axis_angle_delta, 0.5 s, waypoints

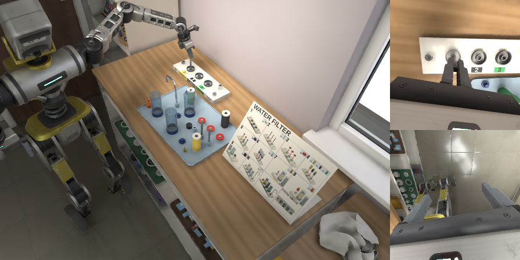R 288 -283 299, 0 0 -100, 0 -100 0, 110. L 131 761 133, 11 24 -96, 92 -40 0, 9. Base. Camera 1129 -305 1111, -45 50 -74, 74 67 0

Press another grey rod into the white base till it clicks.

right position: 0.0 0.0 0.0
left position: -0.1 0.0 0.7; rotation: -0.89 0.39 -0.25 0.1; gripper: 2.4
base: 0.0 0.0 0.0
